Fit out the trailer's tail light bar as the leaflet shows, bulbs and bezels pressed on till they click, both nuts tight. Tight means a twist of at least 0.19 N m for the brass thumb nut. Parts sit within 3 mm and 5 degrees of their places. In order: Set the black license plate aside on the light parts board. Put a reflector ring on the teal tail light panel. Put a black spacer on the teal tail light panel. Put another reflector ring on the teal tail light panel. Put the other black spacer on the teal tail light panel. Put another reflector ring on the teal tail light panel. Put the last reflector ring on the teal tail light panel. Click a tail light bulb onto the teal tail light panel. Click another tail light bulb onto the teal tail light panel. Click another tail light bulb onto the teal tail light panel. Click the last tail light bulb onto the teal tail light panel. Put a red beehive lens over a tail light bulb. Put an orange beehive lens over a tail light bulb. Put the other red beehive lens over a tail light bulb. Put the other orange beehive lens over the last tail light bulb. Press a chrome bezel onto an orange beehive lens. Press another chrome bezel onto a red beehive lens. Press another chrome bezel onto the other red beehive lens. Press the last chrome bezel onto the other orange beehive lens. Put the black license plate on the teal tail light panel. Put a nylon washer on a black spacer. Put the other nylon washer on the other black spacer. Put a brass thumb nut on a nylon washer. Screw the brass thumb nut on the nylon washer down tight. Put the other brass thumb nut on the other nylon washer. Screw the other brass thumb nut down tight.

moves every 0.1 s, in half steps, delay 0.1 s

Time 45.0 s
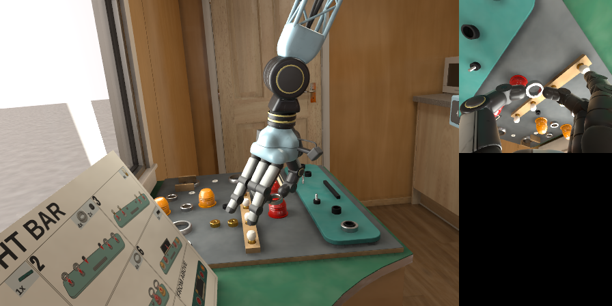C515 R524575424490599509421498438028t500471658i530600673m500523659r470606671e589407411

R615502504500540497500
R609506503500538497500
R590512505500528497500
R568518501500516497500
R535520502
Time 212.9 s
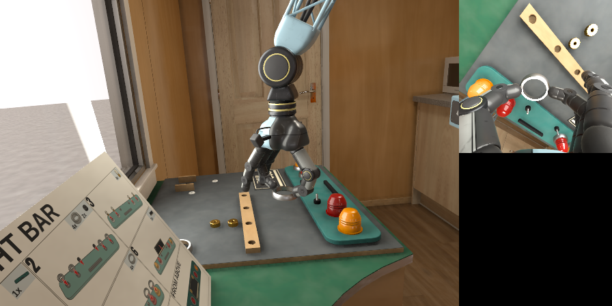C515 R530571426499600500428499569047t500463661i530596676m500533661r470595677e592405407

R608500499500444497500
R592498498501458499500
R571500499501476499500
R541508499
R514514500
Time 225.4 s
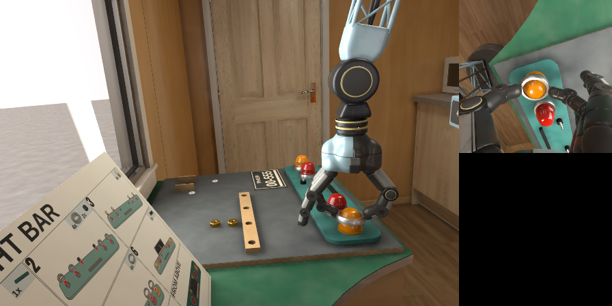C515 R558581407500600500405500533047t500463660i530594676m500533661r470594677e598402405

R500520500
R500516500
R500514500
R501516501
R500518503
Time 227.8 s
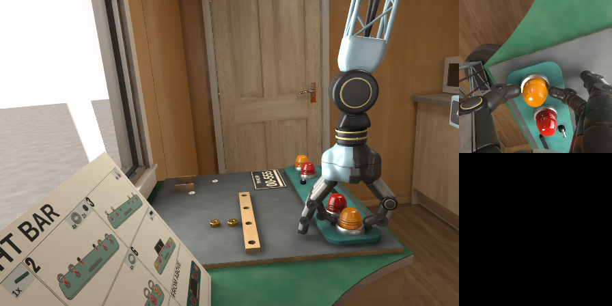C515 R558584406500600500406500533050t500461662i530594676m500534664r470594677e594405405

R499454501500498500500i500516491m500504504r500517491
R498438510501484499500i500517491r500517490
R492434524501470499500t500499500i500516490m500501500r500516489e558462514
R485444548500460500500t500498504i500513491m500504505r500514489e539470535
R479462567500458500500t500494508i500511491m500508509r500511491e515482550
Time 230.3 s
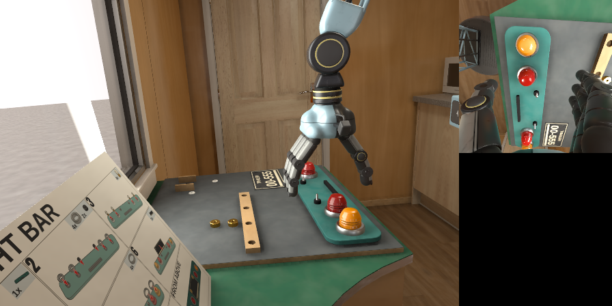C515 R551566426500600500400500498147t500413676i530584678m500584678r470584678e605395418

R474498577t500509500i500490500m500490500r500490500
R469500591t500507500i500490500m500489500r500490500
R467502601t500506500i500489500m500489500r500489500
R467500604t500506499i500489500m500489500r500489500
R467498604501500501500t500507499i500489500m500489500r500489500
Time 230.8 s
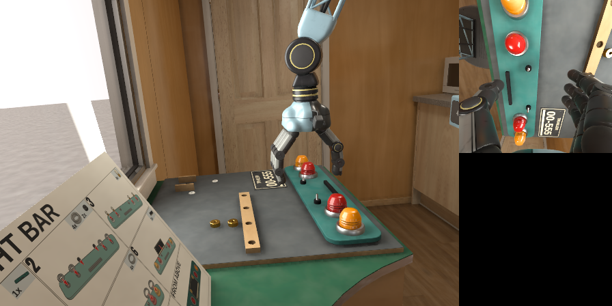C515 R544566448501600500400501498119t500425677i530568678m500567678r470568678e600397429

R466500603t500507499i500489500m500489500r500489500
R466502603t500508500i500489500m500489500r500489500
R466500603t500509500i500495500m500495500r500496500
R468502603t500510500i500495500m500495500r500495500
R467504601t500510500i500497500e475526546
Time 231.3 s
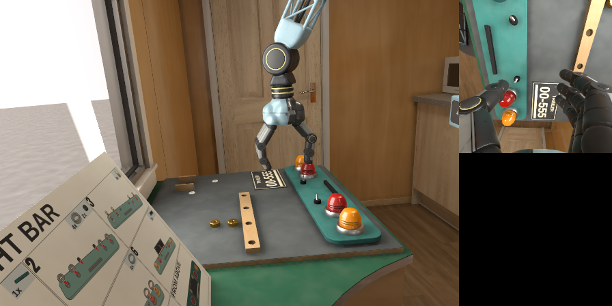C515 R535566475501600500400501498095t500436676i530555678m500554678r470555678e594402443

R467510601t500499500i500499500m500499500r500499500e471532548
R466516600t500506500i500495500m500495500r500495500e469536552
R471524586t500500499i500499500m500499500r500499500e472536549
R479532562t500505500i500499500r500499500e474534539
R489532532t500504500e480526525
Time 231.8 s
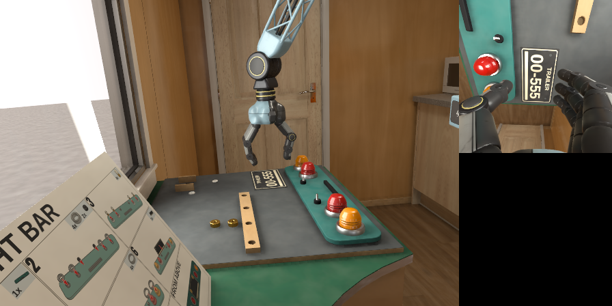C515 R526571500501600500400501498084t500442676i530551678m500550678r470551678e587410457

R496524513t500509500i500496500m500496500r500496500e487516512
R500514503t500517498i500491499m500491499r500491499e493508504
R500506500t500501500i500501500m500501500r500501500
hold
hold
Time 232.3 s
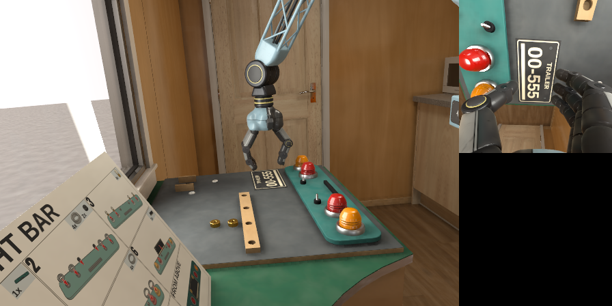C515 R525576503500600500400500498074t500451676i530549678m500548678r470549678e583415461

hold
hold
hold
R496510499500500503500
R492522500
R492536500
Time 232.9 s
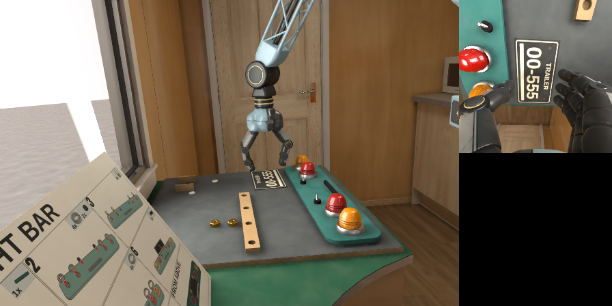C515 R525578503499600500400499499080t500447676i530551678m500551678r470551678e582416462

R494540500
R499536501
R501528501
R500516500
R500508500
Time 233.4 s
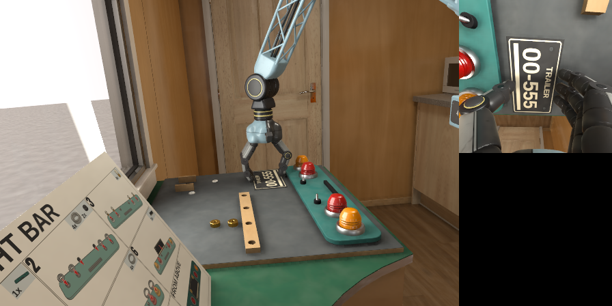C515 R524586503499600500400499498080t500447676i530551678m500551678r470551678e578421464

R500504500
hold
hold
Rt500504500i500497500m500497500r500497500
Rt500507500i500493500m500493500r500493500
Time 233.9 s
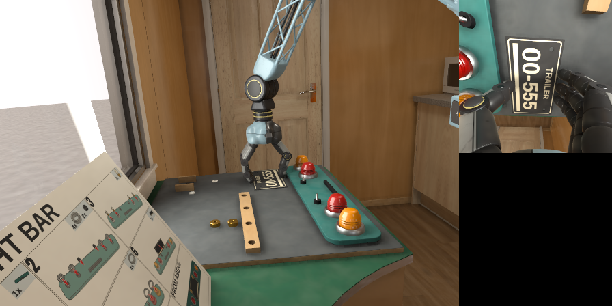C515 R524586503499600500400499498080t500447676i530551678m500551678r470551678e578421464

Rt500510500i500490500m500490500r500490500
Rt500512500i500489500m500490500r500489500
Rt500503500i500500499m500499500r500500499
Rt500506499i500499499m500499499r500499499
Rt500508499i500498499m500498499r500499499
Ri500498500r500498500
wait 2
R500502500
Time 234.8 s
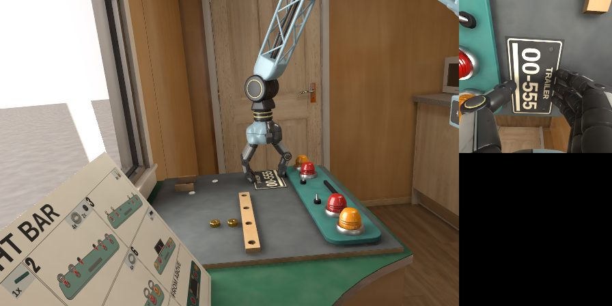C515 R524586503500600500400500498072t500450676i530546678m500546678r470546678e578422464

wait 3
R500496500500500500500
R499488499
R500472500500500500500
R503460497
R513446485
R523440469
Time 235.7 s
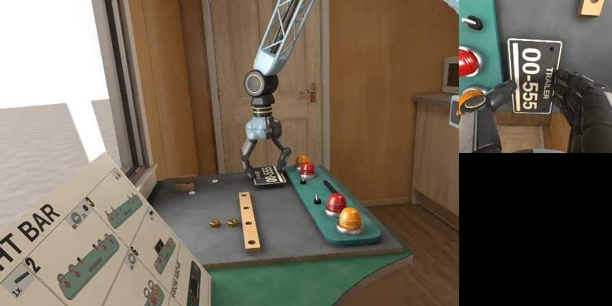C515 R524580502500600500400500498072t500450676i530546678m500546678r470546678e582416461

R539444446
R551456429
R558470419
R562480415
R562490415
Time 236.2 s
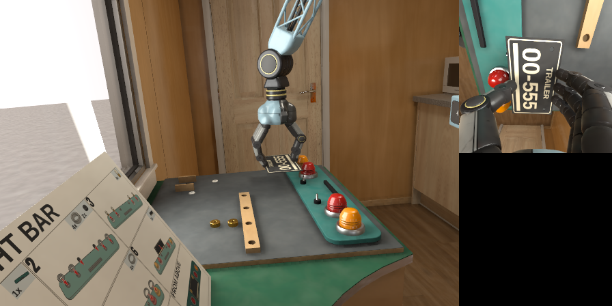C515 R535569488499600500400499498072t500450676i530546678m500546678r470546678e592405452

R562496415
R562504415
R561510419
R549522436
R532530455
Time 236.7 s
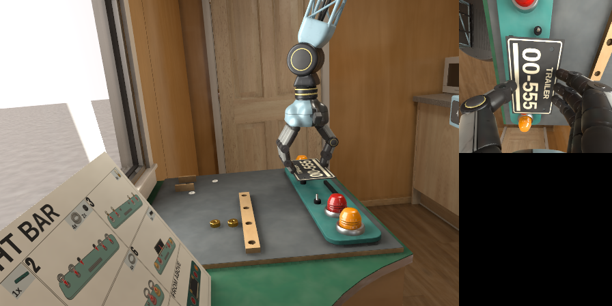C515 R551568466499600501400499498072t500451676i530546678m500546678r470546678e601397441

R515528478
R504520493
R503510500
R501504501
R500500500
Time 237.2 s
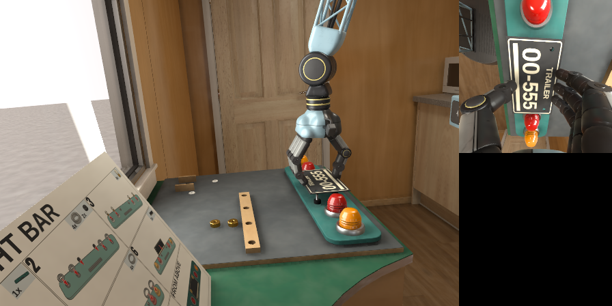C515 R556574460500600500400500498072t500451676i530546678m500546678r470546678e598399440

hold
hold
R500502497
R500506497500498500500
R500508497
R500508500
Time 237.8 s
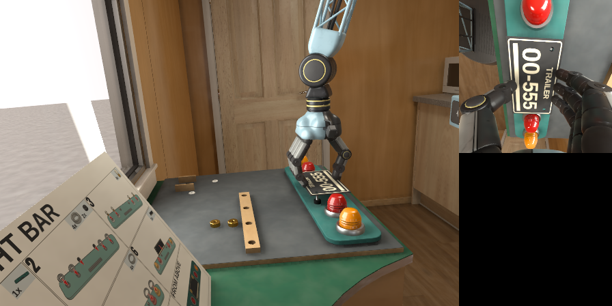C515 R556576459500600500400500498072t500451676i530546678m500546678r470546678e597400441

R500506500
R500504500
hold
hold
hold
R500500500
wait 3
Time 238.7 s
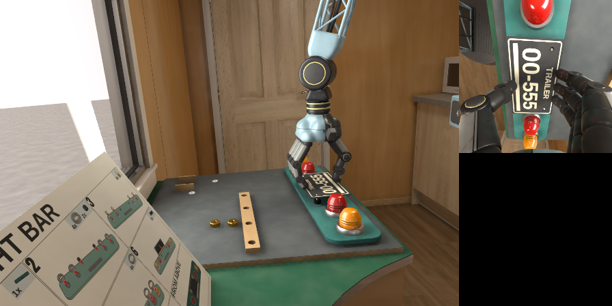C515 R556577459500600500400500498072t500451676i530546678m500546678r470546678e596400441

R500502500
R500506500
R501510501
R501512501
R500510500
R500506500
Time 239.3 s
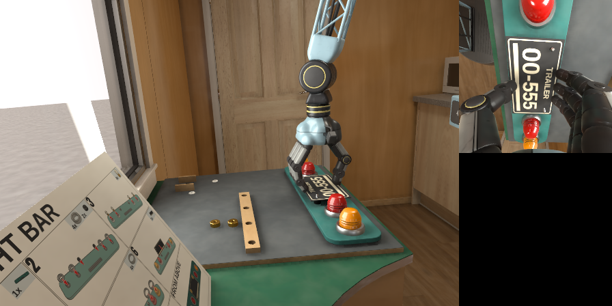C515 R556579459500600500400500497072t500451676i530546678m500546678r470546678e595401442

R500502500
hold
R500500500
hold
Rt500506500m500497500r500498500
Rt500500502i500509502m500504502r500509502
Rt500482505i500532502m500516503r500532502
R500500500t500465503i500555493m500535502r500555493
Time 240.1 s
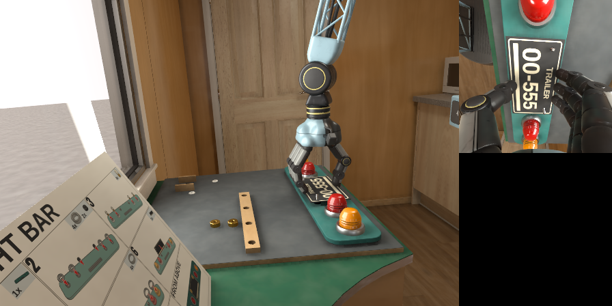C515 R556580459500600500400500498072t500451676i530547679m500547679r470547679e594402442

Rt500460499i500558484m500537499r500558484
Rt500472497i500541483m500524498r500547478
Rt500485496i500522488m500514497r500525485
Ri500512491m500506498r500514489
Rt500495498i500510492r500506495
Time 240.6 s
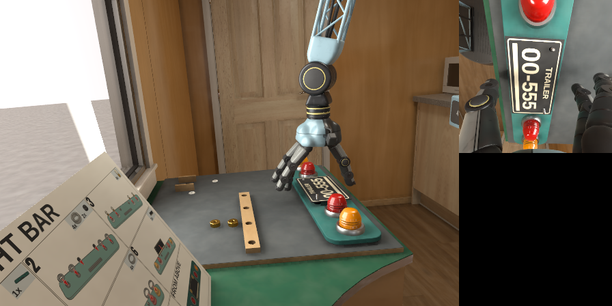C515 R556580459500600500400500498152t500412678i530615665m500587680r470619662e594402442

R500498500t500499498i500507494m500500499
R500490500t500503499m500495500
R499482501500502500500t500507500m500492500e512490486
R487476510500506500500t500509500m500490500
R474474516500510500500t500511500m500490500
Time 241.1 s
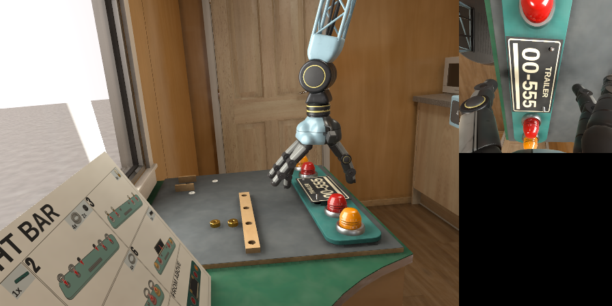C515 R556578459500600500400500498149t500412676i530625657m500585679r470625657e595401441

R463480525500514500500t500509499m500490499
R457488527500516500500t500507499m500490499
R456494526499516499500t500506499m500489499
R454496527500514500500t500506500m500489500
R454498530500514500500t500507500m500489500
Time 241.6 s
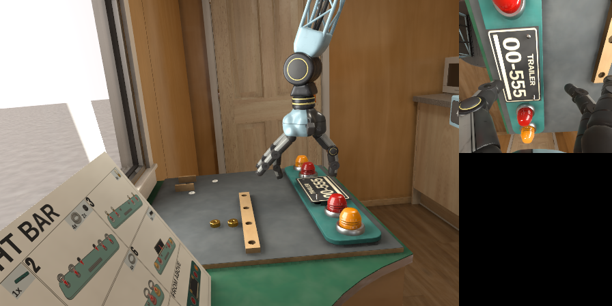C515 R546574465500600500401500511120t500425676i530625657m500568678r470625657e594402440

R456500529500516500500t500508500m500489501
R456500529500516500500t500509500m500489500
R456498529501516501500t500509500m500488500
R456500529501514501500t500509500m500488495
R454500527501514501500t500509500m500488490
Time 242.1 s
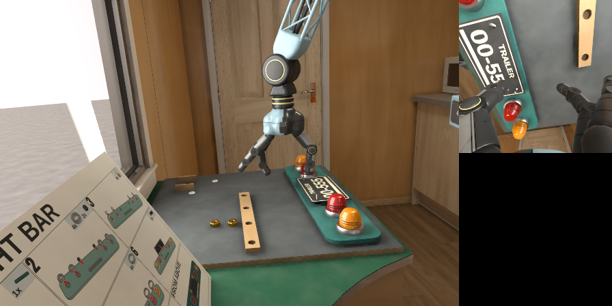C515 R533573474500600500403500526090t500437676i530625657m500550678r470625657e587407441

R456500529500516500500t500509500m500489486
R456498529499516501500t500509500m500490487
R456500529500514500500t500509499m500490492
R456500529501514501500t500510494m500490496
R454500527501516501500t500511489m500491499
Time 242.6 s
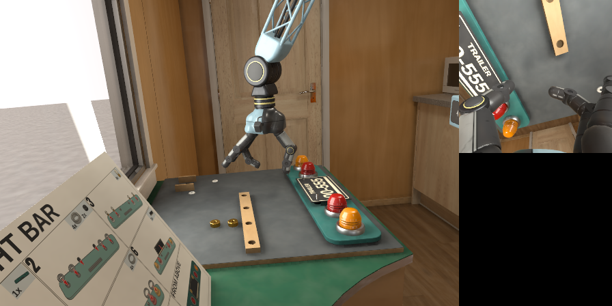C515 R522573480501600500407501538062t500448676i530625657m500533661r470625657e582412442

R457500527500516500500t500511485e475526500
R456500529499516501500t500510487m500495500e475526500
R456500529499516501500t500510492e476526504
R456500529501514501500t500508496e477526505
R457500530501514501500t500507499
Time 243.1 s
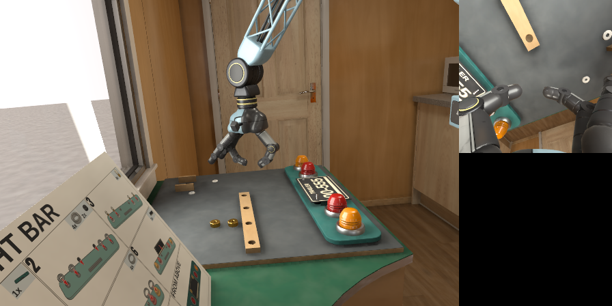C515 R510573488500600499414501551035t500465659i530625657m500523660r470625657e575419443

R456500529500516500500t500506500
R456500529500516500500t500506501
R454500527501514501500t500503499i500499501m500496498r500499501
R454500527501514501500t500501500i500500501m500500499r500500501
R456500529500516500500m500500499
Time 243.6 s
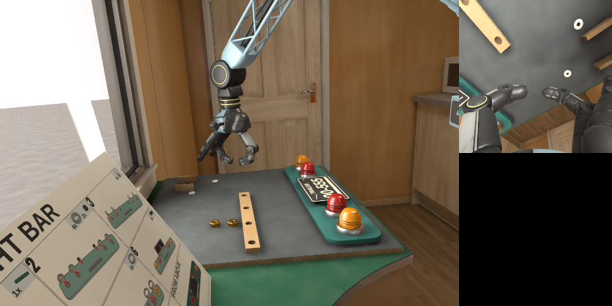C515 R498573495501600500422500563025t500474658i530625657m500522660r470625657e568427445

R457504530499516501500t500501501m500502501
R456504529500516503500
R457504527501514501500i500501499r500501499
R458510526500510500500t500501500
R461518526500508500500
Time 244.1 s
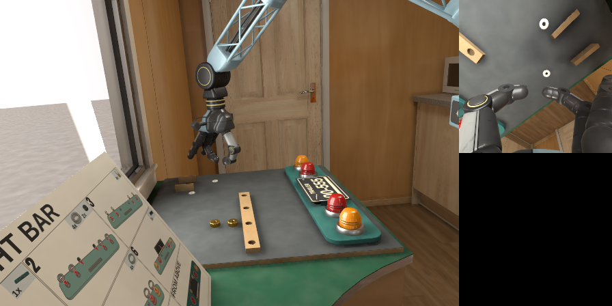C515 R487574503500600500432500573024t500475658i530624658m500522660r470623658e562436448

R477520517
R491518505
R500510500
hold
hold
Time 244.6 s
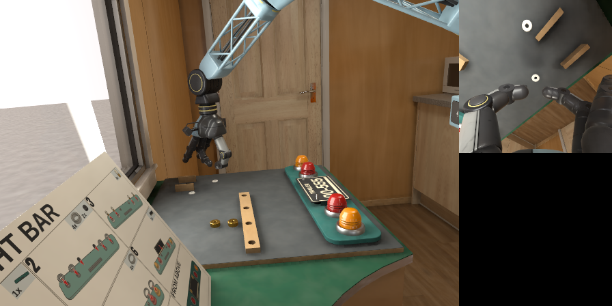C515 R481578506501600500434501575024t500475658i530623658m500522660r470623658e558443451

hold
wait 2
R500512500
R499524501
R499540501
R499546501
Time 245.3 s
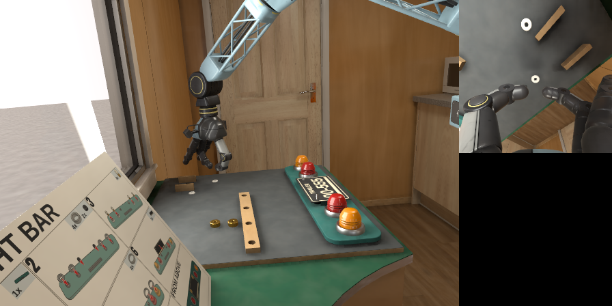C515 R481581506501600500434500575024t500475658i530623658m500522660r470623658e558445451

R500544500
R500534500t500502500m500498500e490520498
R500522500t500505500m500495500
R501512499
R500506500t500504500m500495500
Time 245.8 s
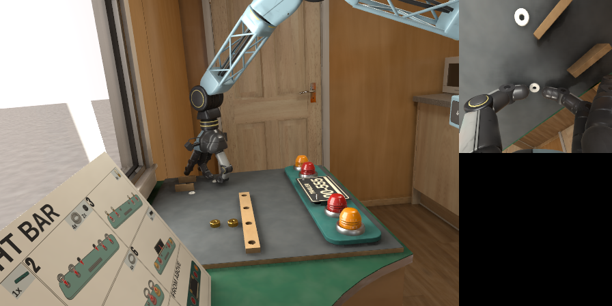C515 R481591507501600500434501575018t500478658i530623658m500519660r470623658e555451452

R500502500t500503500m500495500
Rt500503500m500495500
Rt500504500m500495500
Rt500500499i500500499m500498499r500501499
Rt500502498i500497503m500495497r500497503
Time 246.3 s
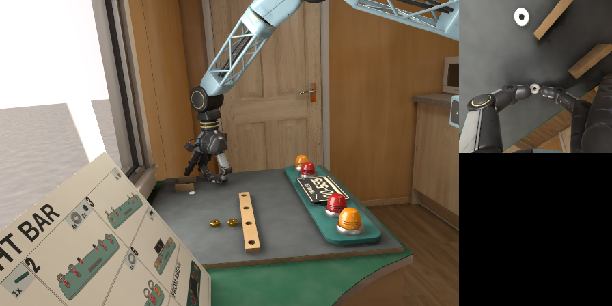C515 R481591507500600500434500575012t500480659i530623659m500515661r470623658e555451452

Ri500494505r500493506
Rt500504498i500493505m500494497r500492507
Ri500493506r500492506
Ri500492506r500494504
R501500499i500492506r500496503
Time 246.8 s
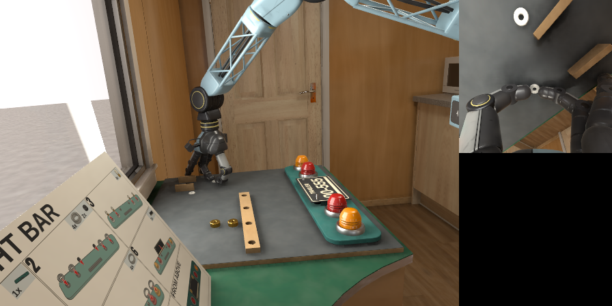C515 R481591507500600500434500575012t500480658i530618663m500515660r470613667e555451452

R501496499r500494504
R501488499i500492506m500495498r500494504
R504472499i500493505r500497502
R509458497r500498501
R530448488
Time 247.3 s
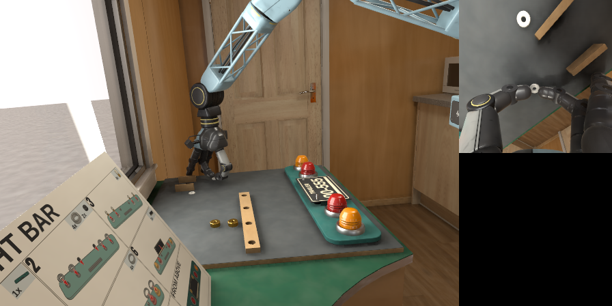C515 R482587506500600500434500575011t500480658i530610669m500515660r470608670e556449451

R554448476500500500500
R577456465i500498501r500498501
R591468459
R600482457i500498501r500497501
R603490457i500497501r500497501e546436473
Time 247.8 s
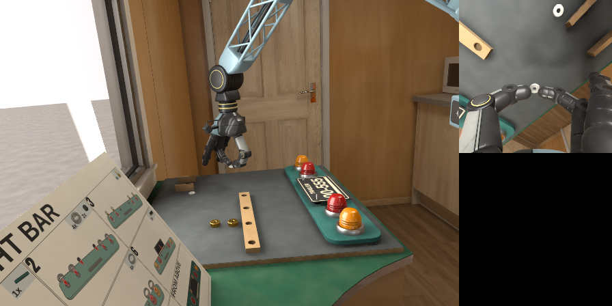C515 R499576499499600500434499575011t500480658i530607671m500515660r470605672e566431446

R603494454r500497501e544444474
R603498454i500497502r500497501e544448480
R604500455i500496502r500498501e546450484
R603500457e546454487
R601500455e545456490
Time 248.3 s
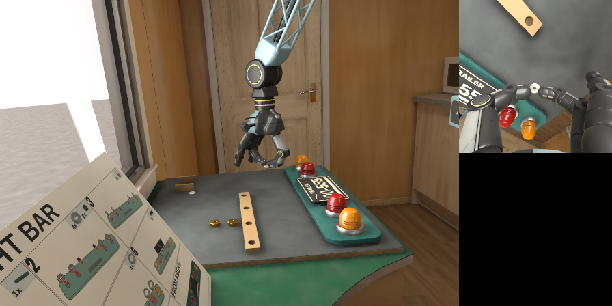C515 R527575487499600500434499575011t500480658i530602673m500515660r470600673e579415441

R598500455e544460491
R584500463e537468492
R563502473
R536508485
R514512495
